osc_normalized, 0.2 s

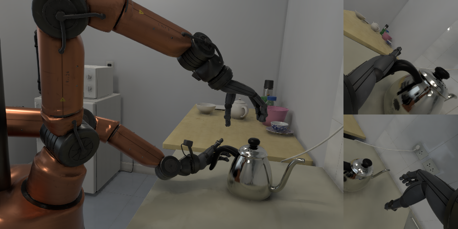R 150 -597 263, 7 -19 -98, 30 -93 20, 71, tips 13 -3 105, 18 81 105, 3 81 105, -11 81 102. L 327 -575 95, -4 -100 8, -100 4 -1, 0, tips 54 -80 67, 20 -68 88, 4 -70 93, -11 -66 89. Camera -574 -560 419, 96 20 -21, 22 -97 5

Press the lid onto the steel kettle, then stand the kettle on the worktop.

[0.001, 0.000, 0.000, 0.000, 0.000, 0.000, -0.76, 0.000, 0.000, 0.000, 0.000, 0.000, 0.000, 0.000, 0.000, 0.000, 0.000, 0.000, 0.000, 0.027, 0.020, -0.001, 0.000, 0.000, 0.000, 1.00, 0.000, 0.000, 0.000, 0.000, 0.000, 0.000, 0.000, 0.000, 0.000, 0.000, 0.000, 0.000]
